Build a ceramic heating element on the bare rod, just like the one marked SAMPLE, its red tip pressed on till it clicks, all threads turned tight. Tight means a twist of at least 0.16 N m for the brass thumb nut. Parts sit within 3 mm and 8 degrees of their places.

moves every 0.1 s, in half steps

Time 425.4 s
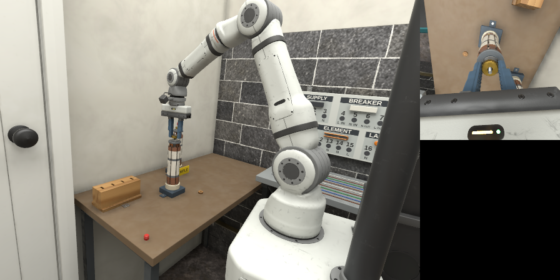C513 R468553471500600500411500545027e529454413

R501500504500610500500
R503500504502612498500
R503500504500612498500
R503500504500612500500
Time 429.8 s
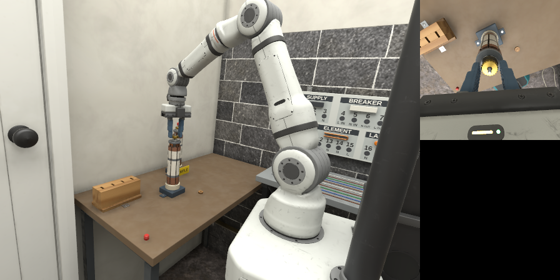C513 R468553471500600501583499555033e528454413

hold
R500500500500546500490
R500500500500592500500
R500500500500610500500
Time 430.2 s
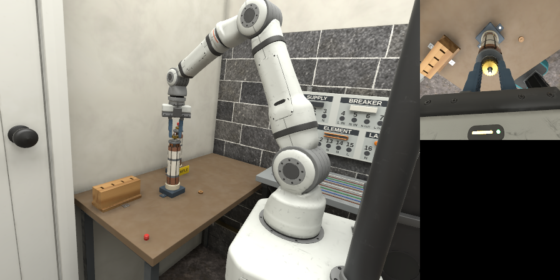C513 R468553471500600501599500515027e528454413

R502500500500610500500
R500500500500612500500
R500500500500612500500
R500500500500610500500
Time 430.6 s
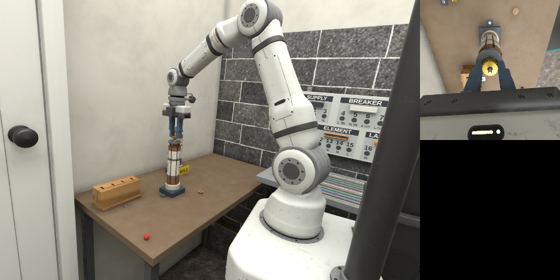C513 R468553471500600501577500436026e529454413

R500500500500610500500
R500500500500612500500
R498500500500612500500
R498500500500612500500
